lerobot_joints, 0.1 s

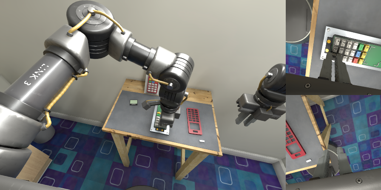R joints 121 45 -123 123 -70 13 -9, 447 -318 111, 0 0 -100, -13 -99 0, 18. L joints 104 -6 -109 101 -67 10 103, 428 -33 43, 0 0 -100, 100 -6 0, 8. Torso joints 608. Base. Camera 128 13 541, 67 11 -73, 17 -99 0
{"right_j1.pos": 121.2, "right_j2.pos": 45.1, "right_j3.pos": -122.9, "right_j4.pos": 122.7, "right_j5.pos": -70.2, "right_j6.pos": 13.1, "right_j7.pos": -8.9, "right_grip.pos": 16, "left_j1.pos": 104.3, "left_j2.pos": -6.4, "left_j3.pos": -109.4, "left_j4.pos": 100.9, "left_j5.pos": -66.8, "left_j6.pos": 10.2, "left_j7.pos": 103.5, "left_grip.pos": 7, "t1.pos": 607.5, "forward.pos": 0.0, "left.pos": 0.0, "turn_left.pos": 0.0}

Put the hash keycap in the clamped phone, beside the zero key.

{"right_j1.pos": 121.2, "right_j2.pos": 45.1, "right_j3.pos": -122.8, "right_j4.pos": 122.7, "right_j5.pos": -70.2, "right_j6.pos": 13.1, "right_j7.pos": -8.9, "right_grip.pos": 16, "left_j1.pos": 103.9, "left_j2.pos": -6.5, "left_j3.pos": -109.6, "left_j4.pos": 100.8, "left_j5.pos": -66.7, "left_j6.pos": 9.9, "left_j7.pos": 103.3, "left_grip.pos": 5, "t1.pos": 607.5, "forward.pos": 0.2, "left.pos": 0.0, "turn_left.pos": 0.0}
